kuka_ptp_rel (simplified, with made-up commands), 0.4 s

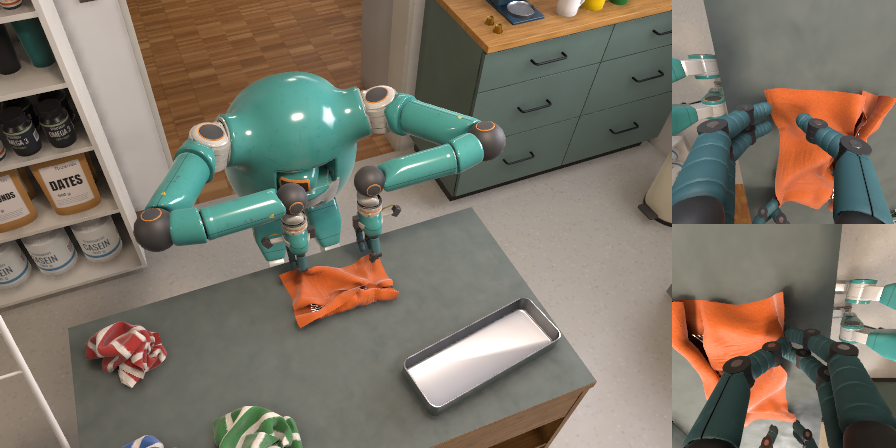R joints 114 60 -71 129 94 -89 -86, 392 -91 898, 9 1 -100, -100 -1 -9, 0, tips 0 1 144, 12 9 145, -12 3 147. L joints 120 61 -79 128 -84 84 94, 397 93 898, 10 0 -100, 100 1 10, 26, tips 0 22 145, 12 -21 146, -12 -21 147. Torso joints 383. Base. Camera 1274 -280 2101, -62 20 -76, 32 95 -1

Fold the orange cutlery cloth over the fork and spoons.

R: PTP_REL {A1 0.03, A2 0.02, A3 0.03, A4 0.07, A5 0.02, A6 -0.02, A7 0.06}
L: PTP_REL {A1 1.92, A2 0.50, A3 0.88, A4 0.14, A5 2.37, A6 1.04, A7 -0.22}
L: GRIP(25.8)
